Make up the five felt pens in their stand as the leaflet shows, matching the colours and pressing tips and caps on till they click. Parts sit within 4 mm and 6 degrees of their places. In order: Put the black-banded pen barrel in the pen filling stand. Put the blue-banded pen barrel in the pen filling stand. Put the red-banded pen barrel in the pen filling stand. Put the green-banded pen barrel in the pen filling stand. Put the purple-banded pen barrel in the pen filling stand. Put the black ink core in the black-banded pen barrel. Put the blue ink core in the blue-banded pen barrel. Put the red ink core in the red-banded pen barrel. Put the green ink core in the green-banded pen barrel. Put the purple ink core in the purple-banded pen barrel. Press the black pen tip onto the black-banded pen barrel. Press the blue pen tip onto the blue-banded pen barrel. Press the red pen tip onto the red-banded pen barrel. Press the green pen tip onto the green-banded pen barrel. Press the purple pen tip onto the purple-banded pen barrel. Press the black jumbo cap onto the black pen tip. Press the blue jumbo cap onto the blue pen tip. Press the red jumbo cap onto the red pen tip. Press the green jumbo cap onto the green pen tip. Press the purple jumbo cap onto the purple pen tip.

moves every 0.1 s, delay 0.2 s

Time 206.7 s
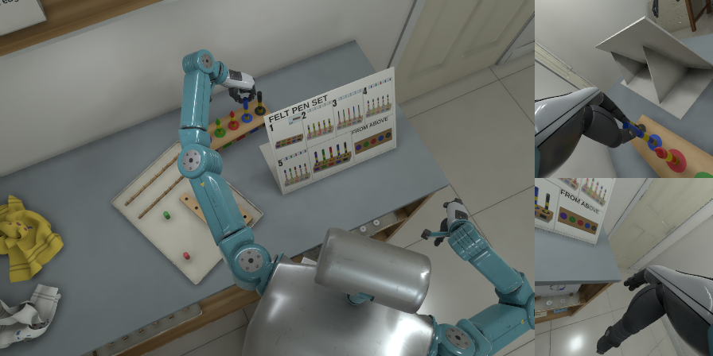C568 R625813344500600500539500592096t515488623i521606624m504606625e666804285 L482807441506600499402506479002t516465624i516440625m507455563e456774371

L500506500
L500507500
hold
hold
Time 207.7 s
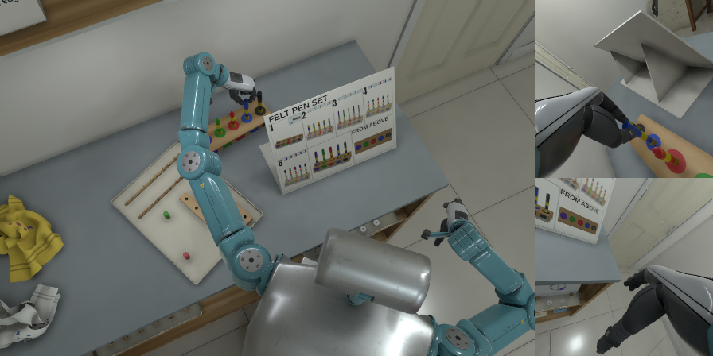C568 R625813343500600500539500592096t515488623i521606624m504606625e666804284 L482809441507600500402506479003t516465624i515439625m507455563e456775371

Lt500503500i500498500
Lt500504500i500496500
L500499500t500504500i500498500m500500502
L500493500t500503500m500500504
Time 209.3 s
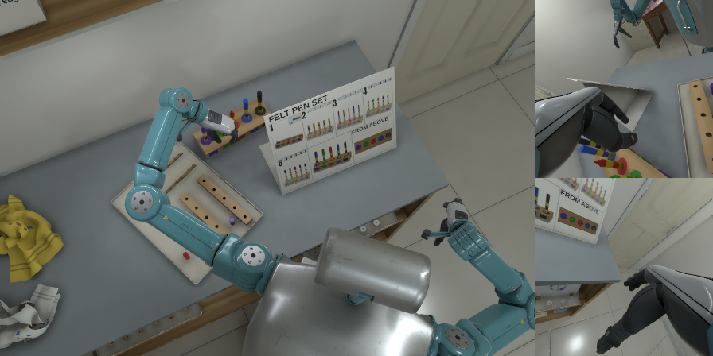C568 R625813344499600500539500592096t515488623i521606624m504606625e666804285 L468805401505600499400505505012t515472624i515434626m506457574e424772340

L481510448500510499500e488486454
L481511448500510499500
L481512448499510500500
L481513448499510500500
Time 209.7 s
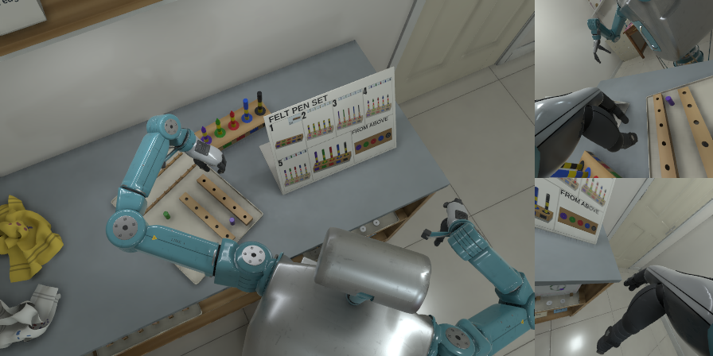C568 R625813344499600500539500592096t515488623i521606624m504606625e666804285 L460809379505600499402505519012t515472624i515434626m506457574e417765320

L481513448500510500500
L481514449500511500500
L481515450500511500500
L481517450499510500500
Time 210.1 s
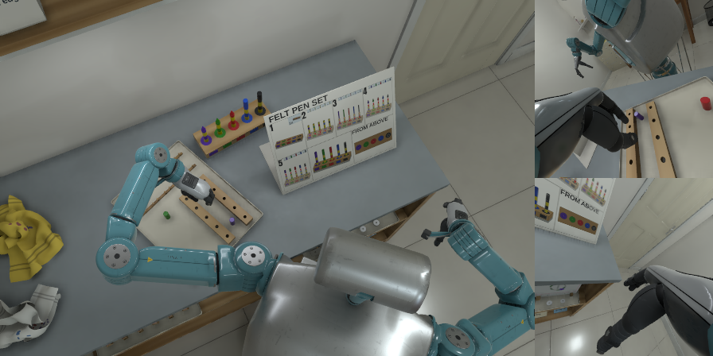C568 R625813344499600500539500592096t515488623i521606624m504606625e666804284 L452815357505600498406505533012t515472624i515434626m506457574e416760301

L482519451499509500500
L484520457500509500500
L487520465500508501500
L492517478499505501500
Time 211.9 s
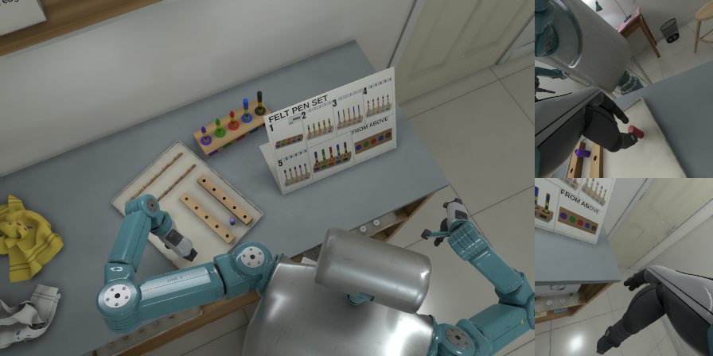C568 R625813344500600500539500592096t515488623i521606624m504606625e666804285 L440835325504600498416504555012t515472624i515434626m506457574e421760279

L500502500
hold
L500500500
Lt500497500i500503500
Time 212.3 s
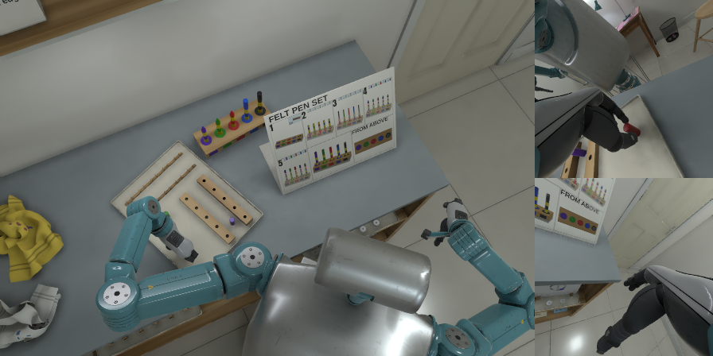C568 R625813344500600500539500592096t515488623i521606624m504606625e666804285 L440837325503600498416504555012t515472624i515434626m506457574e420761280

Lt500495500i500505500
Li500505500
Lt499495500i500506500
Lt500496500i501506500
Lt500498499i500503499
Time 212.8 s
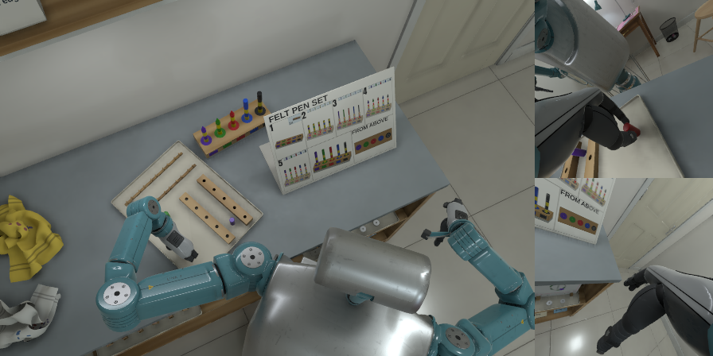C568 R625813344500600500539500592096t515488623i521606624m504606625e666804285 L440837325503600498416504555006t515468624i516438626m506457574e420761280

Lt501491497i501509496m500500498
Lt502484494i503515493m500500497
L500499500t502482493i503517493
L500494501500499500500t502482494m500500497
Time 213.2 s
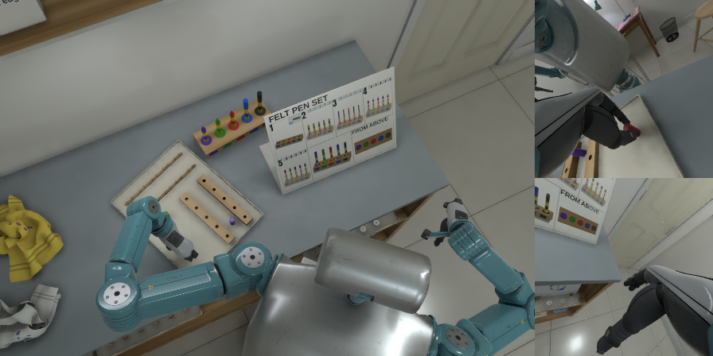C568 R625813344500600500539500592096t515488623i521606624m504606625e666804285 L440837325503600498416504555004t515467624i516441625m506456574e420761280

L501488503m500500497
L504481512500496500500m500500497
L507477524500494500500i503516494m500500497
L510475535499492500500
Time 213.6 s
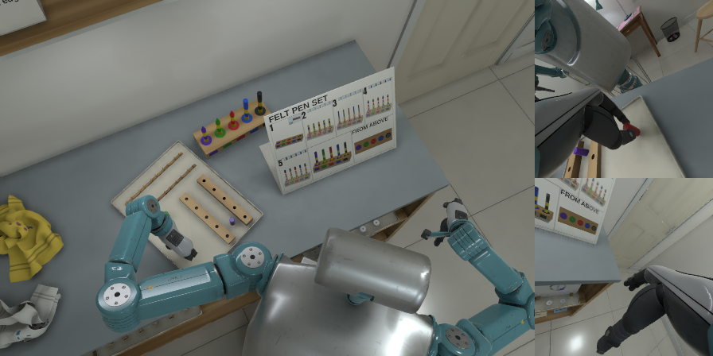C568 R625813344500600500539500592096t515488623i521606624m504606625e666804285 L440835326503600498416504554002t515466624i516441625m506456570e420760279

L513476542500491500500m500500497
L514478546500490500500
L514479547500490499500m500500497
L515480548500490499500
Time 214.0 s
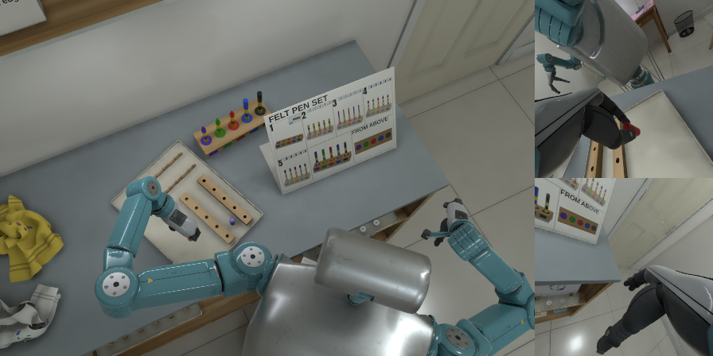C568 R625813344500600500539500592096t515488623i521606624m504606625e666804285 L444824339503600498410504544002t515466624i516441625m506456567e418759287

L515482548501490500500m500499497
L515483548501490500500
L514483548501490500500
L514484549501490500500
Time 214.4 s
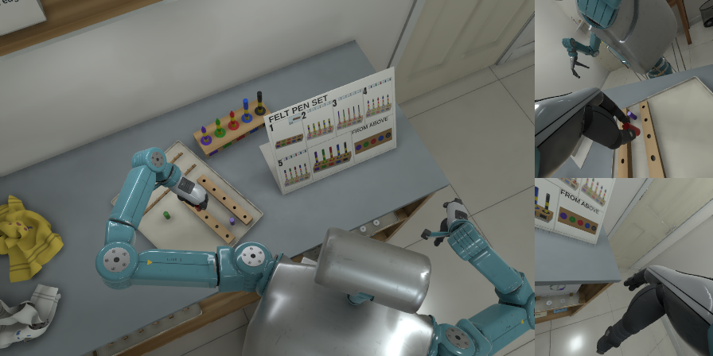C568 R625813344500600500539500592096t515488623i521606624m504606625e666804285 L450816360504600498405504531002t515466624i516441625m506456564e416761303

L515485549501490500500
L515485549500490500500
L514486549500490501500
L515487550501490501500
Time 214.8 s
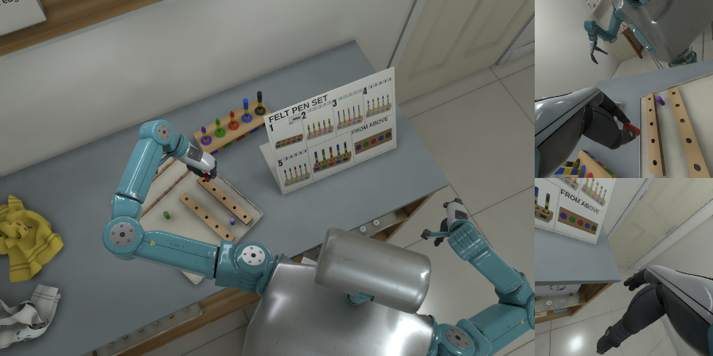C568 R625813344500600500539500592096t515488623i521606624m504606625e666804285 L456809380504600499401504516003t515466624i516441625m506455563e417765320

L515488550501490500500
L515489550501490500500
L514490550501490501500
L515491551501490501500e532504541
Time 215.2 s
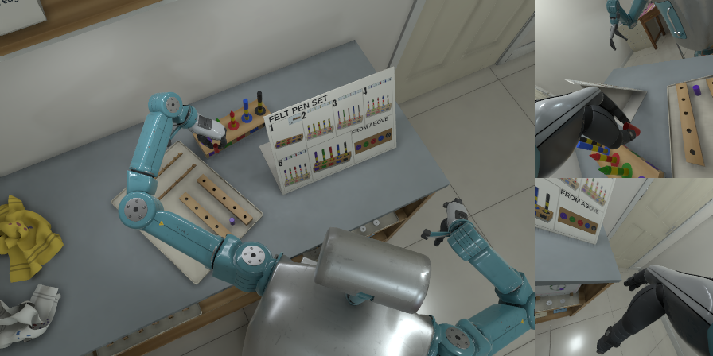C568 R625813344500600500539500592096t515488623i521606624m504606625e666804285 L463803402504600499400504502003t515466624i516441625m506455563e424771339

L515494550501490501500
L512498545501491501500
L510503536501493501500
L505506523502495502500
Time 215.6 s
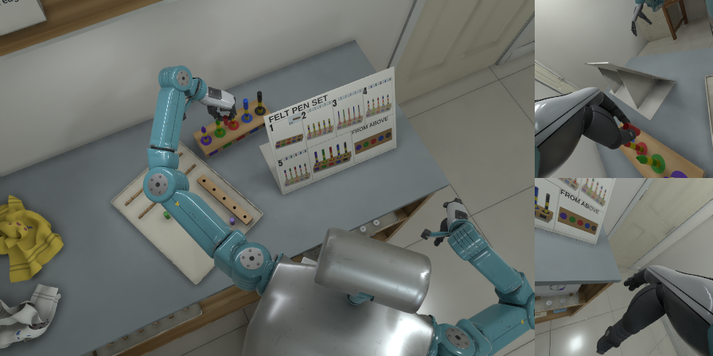C568 R625813344500600500539500592096t515488623i521606624m504606625e666804285 L470799425505600499401505486003t515466624i516441625m506455563e441774361

L501507511502497502500
L499506503
hold
hold
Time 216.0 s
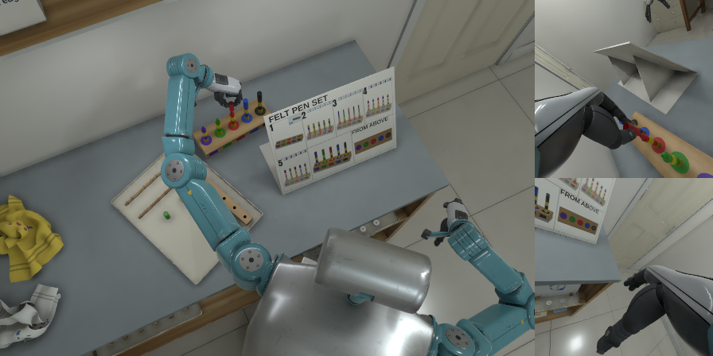C568 R625813344500600500539500592096t515488623i521606624m504606625e666804285 L472801434504600500402504479003t515466624i516441625m506455563e446774365

Lt503483494
hold
hold
hold
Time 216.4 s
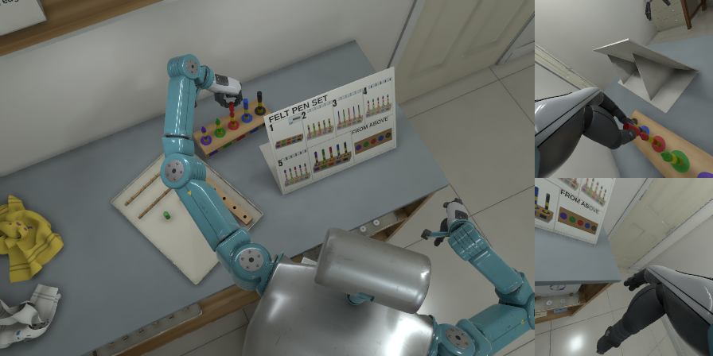C568 R625813344500600500539500592096t515488623i521606624m504606625e666804284 L472802434503600501402503479003t516466624i516441625m506455563e446774365

L500501500
L499501501499500499500
L499502501
L500504501
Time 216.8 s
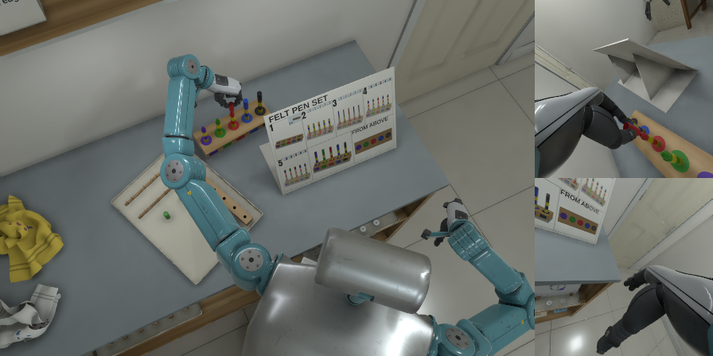C568 R625813344500600500539500592096t515488623i521606624m504606625e666804284 L472802434503600501402503479003t516466624i516441625m506455563e446774365

L500506500
L500505500
L500505500
L500506500
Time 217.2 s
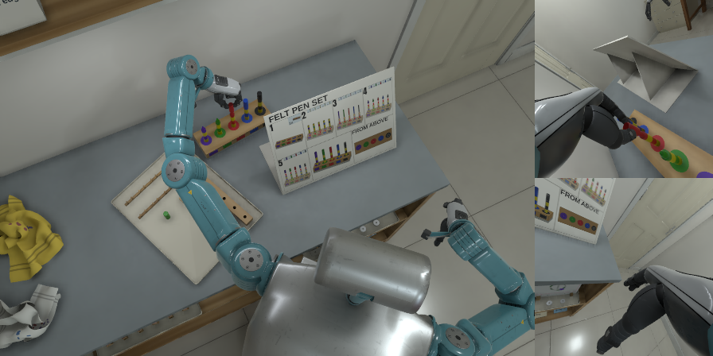C568 R625813344500600500539500592096t515488623i521606624m504606625e666804284 L471804434504600500402504479003t516466624i516441625m506455563e446775365

L500506500
L500506500
L500506500
L500506500
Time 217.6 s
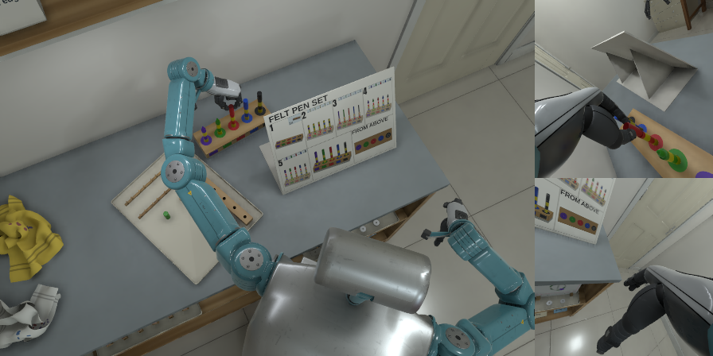C568 R625813344500600500539500592096t515488623i521606624m504606625e666804284 L471806434504600500402504479003t516466624i516441625m506455563e446776365

L499506500
L499505500
L500506500
L500507500
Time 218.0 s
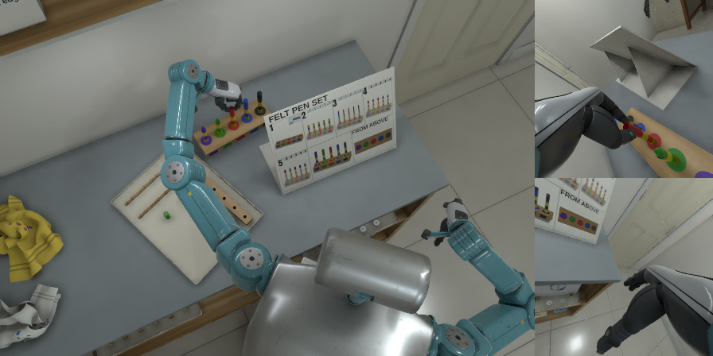C568 R625813344500600500539500592096t515488623i521606624m504606625e666804284 L471808434504600500402504479003t516466624i516441625m506455563e445777364

hold
hold
hold
L499504501t502487496i502512496
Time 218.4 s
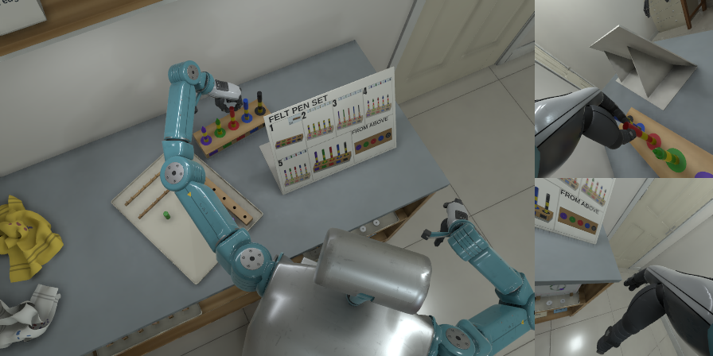C568 R625813343500600500539500592096t515488623i521606624m504606625e666804284 L472809434504600501402504479002t516465624i516441625m506455563e445777364

L499503501t500496499i500504499
L500502500t500501500i500499500
L500501500
Lt500502500i500499500
Lt500502500i500498500
Lt500503500i500497500
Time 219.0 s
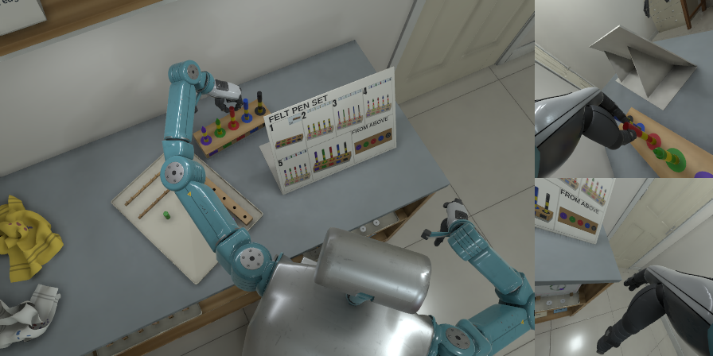C568 R625813344500600500539500592096t515488623i521606624m504606625e666804284 L471809434504600500402504479005t516467624i516439625m506455563e445777364

L500498500
L500493500t500502500m500500502
L499487498t499502500i499498500m500502507
L493482489m500502508
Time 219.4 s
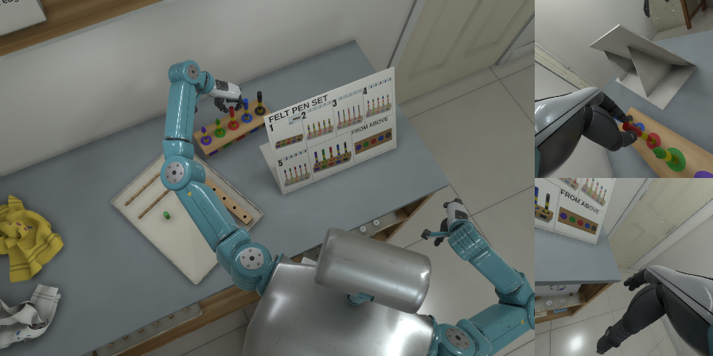C568 R625813344500600500539500592096t515488623i521606624m504606625e666804284 L471809434504600500402504479009t516470624i516436625m506455563e445777364

L485480478m500501507
L477487466t500501500m500500505
L473495458m500499503
L471502455m500500502
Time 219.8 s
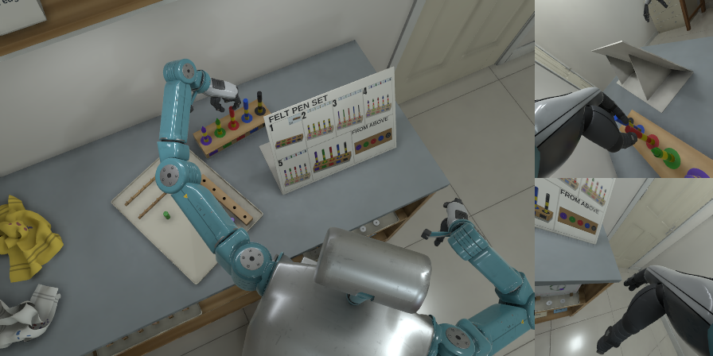C568 R625813344500600500539500592096t515488623i521606624m504606625e666804284 L468802429504600500402504479011t515471624i516434625m506457570e441775361

L471506454500500499500m500499502
L471510454
L471512455e477483448
L471514456
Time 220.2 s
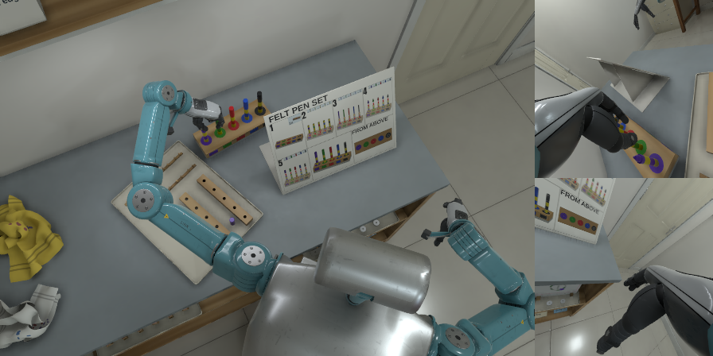C568 R625813344499600500539500592096t515488623i521606624m504606625e666804284 L455802408504600501402504479011t515472624i516434625m506457574e422770335

L471515456
L471517456
L472517456
L472519457
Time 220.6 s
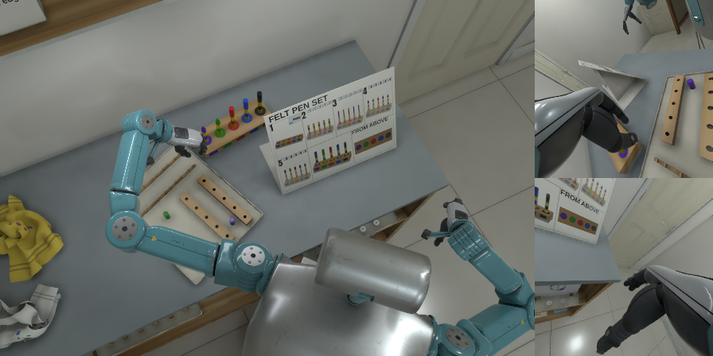C568 R625813344499600500539500592096t515488623i521606624m504606625e666804284 L444808392504600501402504479012t515472624i516434625m506456574e417765320

L472520458
L473523459
L474524460
L478525466
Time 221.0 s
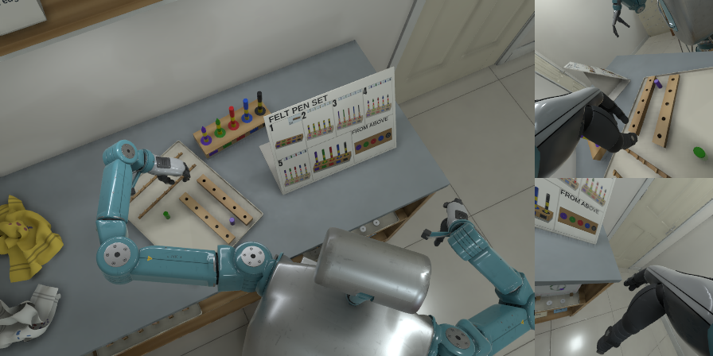C568 R625813344499600500539500592096t515488623i521606624m504606625e666804284 L433816373504600501402505479012t515472624i516434625m506456574e416761302

L483524473
L490519484
L495512494
L498507499
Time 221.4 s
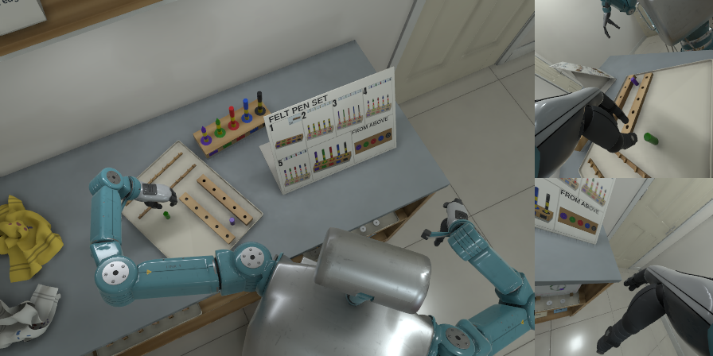C568 R625813344499600500539500592096t515488623i521606624m504606625e666804284 L423826358505600501402505479012t515472624i516434625m506456574e417762292

hold
L500501500
hold
hold
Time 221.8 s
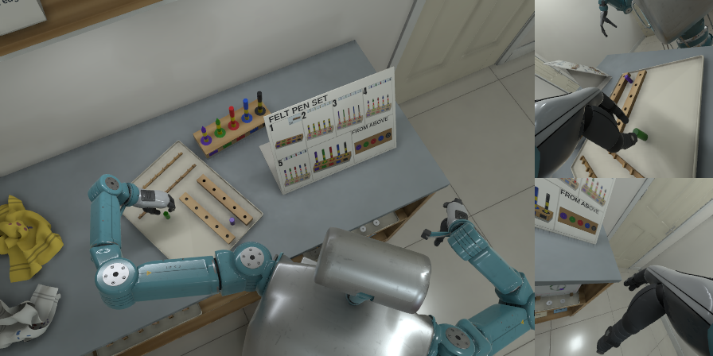C568 R625813344500600500539500592096t515488623i521606624m504606625e666804284 L422830357504600501402504479012t515472624i516434625m506456574e417763291

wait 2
L500507500
L500515500
L500517500
L500514500
L500509500
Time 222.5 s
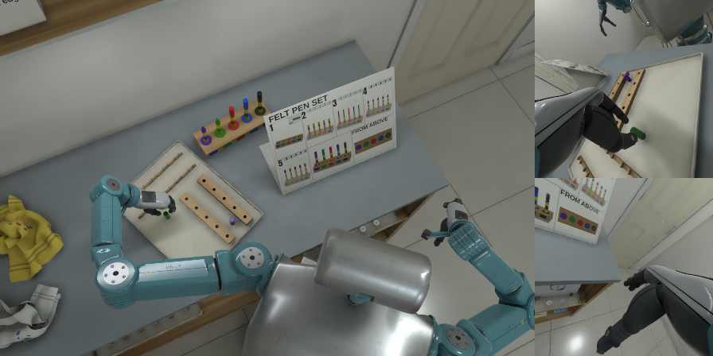C568 R625813344500600500539500592096t515488623i521606624m504606625e666804284 L422833357504600500402504479012t515472624i516434625m506456574e417764292

L500505500
L500502500
L500501500
Lt500498500i500502500
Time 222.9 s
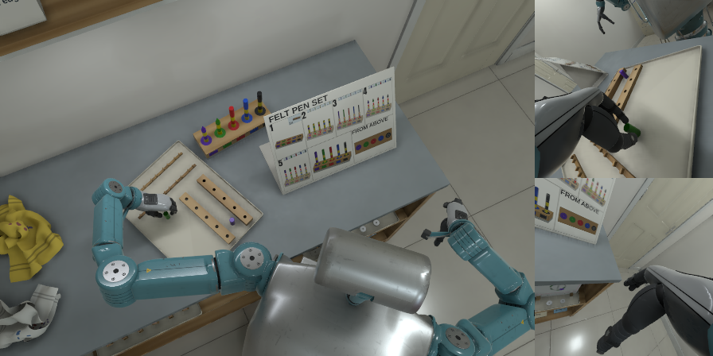C568 R625813344500600500539500592096t515488623i521606624m504606625e666804284 L422837357504600501402504479012t515472624i516434625m506456574e416766293

Lt500496500i500504500
Li500504500
Lt500497500i500505500
Lt500497500i500505500
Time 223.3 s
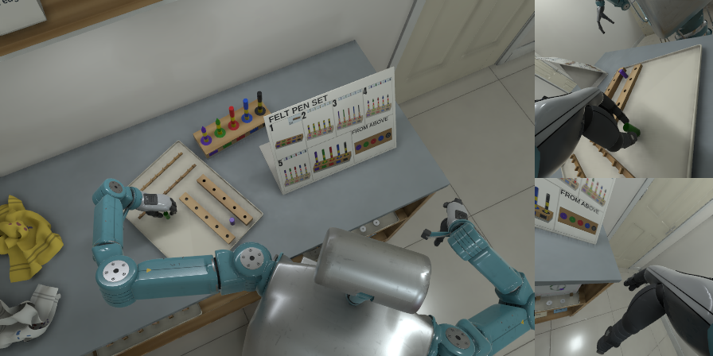C568 R625813344500600500539500592096t515488623i521606624m504606625e666804284 L422837357504600501402504479007t515469624i516437625m506456574e416766293

Li500505500
Li501503499
Lt501491497i502509496m500500497
Lt501484495i503515494
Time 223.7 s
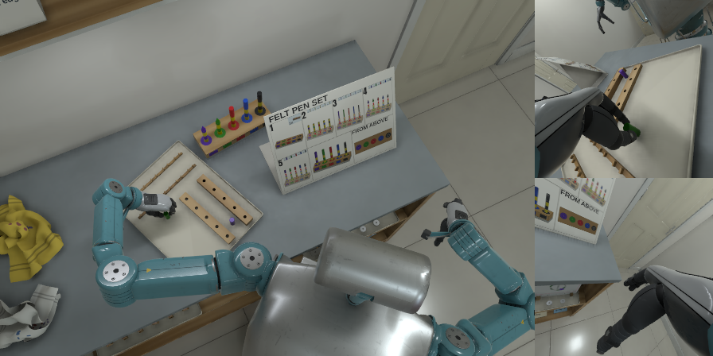C568 R625813344500600500539500592096t515488623i521606624m504606625e666804284 L422837357504600501402504479005t515468624i515440626m506456574e416766293

Lt501483494i502516494m500500497
L500499500t501483494i502516494m500500497
L501494501m500500497
L502487503m500500497
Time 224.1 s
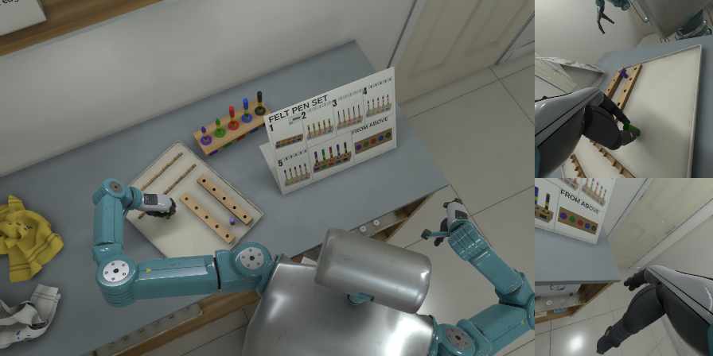C568 R625813344500600500539500592096t515488623i521606624m504606625e666804284 L422837357504600501402504479003t515467624i516441625m506456571e416766293

L506478510m500500497
L511472520
L517470530m500500497
L521470537
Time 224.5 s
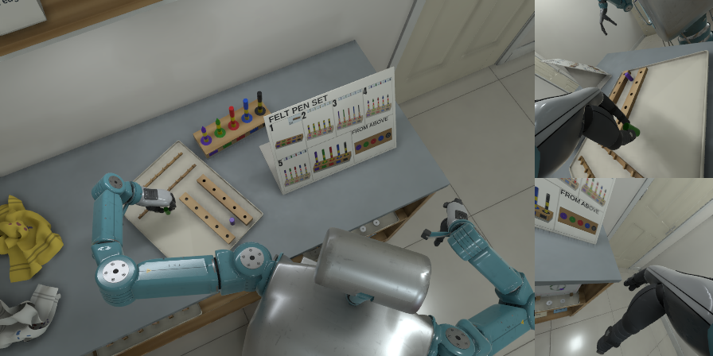C568 R625813344500600500539500592096t515488623i521606624m504606625e666804284 L424830360504600501402504479003t515466624i516441625m507456568e416764293

L523472541m500500497
L523474542
L524475543m500499497
L524476543
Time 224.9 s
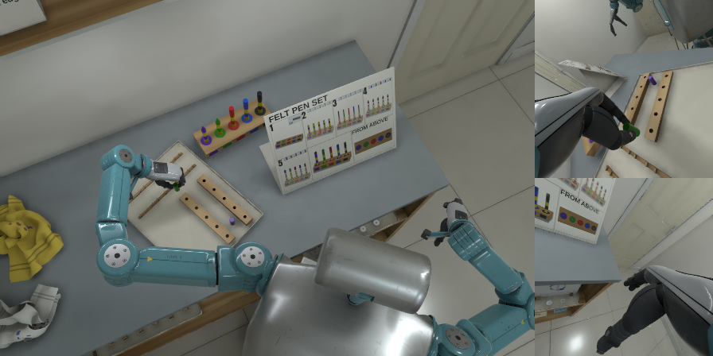C568 R625813344500600500539500592096t515488623i521606624m504606625e666804284 L434817378504600500402504479003t515466624i516441625m507456564e416763307

L525478544
L525480545
L525481545
L525482545
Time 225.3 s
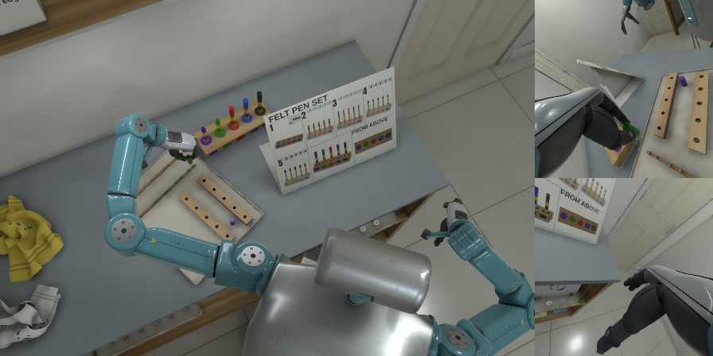C568 R625813344500600500539500592096t515488623i521606624m504606625e666804284 L443808394504600500402504479003t515466624i516441625m507455563e417766321

L526484546
L526487546
L524493542
L520500535
